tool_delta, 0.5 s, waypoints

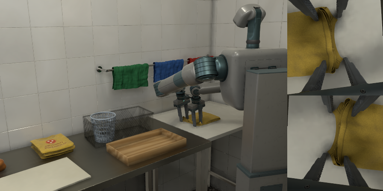R 377 692 1946, 11 99 12, 80 -16 58, 53. L 295 692 2058, 15 99 6, -80 16 -58, 53. Base. Camera 710, -1 24 97, 100 2 0

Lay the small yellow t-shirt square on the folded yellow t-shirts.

R500503505497500500487 L500498503502500500486 B500500500
